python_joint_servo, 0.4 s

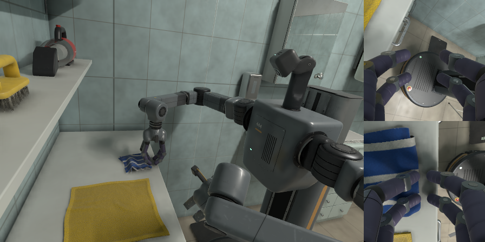R joints 75 81 -76 115 -93 89 36, 490 -312 882, 1 0 -100, -100 3 -1, 10, tips 22 -16 177, 22 13 176, -22 13 176, -22 -16 177. L joints 88 81 -94 127 -57 66 -118, 396 89 960, -15 -63 -76, -86 -29 41, 45, tips 22 32 176, 22 -32 176, -22 -32 176, -22 32 176. Torso joints 554. Camera 690 588 1445, -32 -88 -35, -95 30 11
right.servo_j([1.311, 1.413, -1.334, 2.008, -1.624, 1.562, 0.620])
right.gripper.move(0.010)
right.move_thumb(0.022, -0.016, 0.177)
right.move_index(0.022, 0.013, 0.176)
right.move_middle(-0.022, 0.013, 0.176)
right.move_ring(-0.022, -0.016, 0.177)
left.servo_j([1.533, 1.414, -1.643, 2.212, -0.995, 1.148, -2.056])
left.gripper.move(0.045)
left.move_thumb(0.022, 0.032, 0.176)
left.move_index(0.022, -0.032, 0.176)
left.move_middle(-0.022, -0.032, 0.176)
left.move_ring(-0.022, 0.032, 0.176)
torso.move(0.554)

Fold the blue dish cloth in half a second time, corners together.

right.servo_j([1.296, 1.467, -1.334, 2.065, -1.610, 1.551, 0.571])
right.gripper.move(0.008)
right.move_thumb(0.022, -0.014, 0.177)
right.move_middle(-0.022, 0.014, 0.176)
right.move_ring(-0.022, -0.014, 0.177)
left.servo_j([1.534, 1.412, -1.642, 2.211, -0.996, 1.148, -2.054])
left.move_thumb(0.022, 0.033, 0.176)
left.move_index(0.022, -0.033, 0.176)
left.move_ring(-0.022, 0.033, 0.176)
